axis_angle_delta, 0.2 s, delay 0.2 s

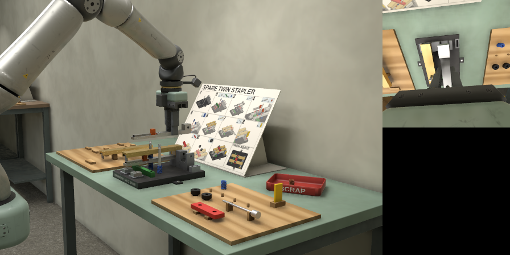R 611 84 147, 0 0 -100, -1 -100 0, 20. Base. Camera -118 -1070 373, 56 81 -16, 82 -57 0

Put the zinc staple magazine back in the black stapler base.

position: -0.1 0.0 -1.5; gripper: 0.0
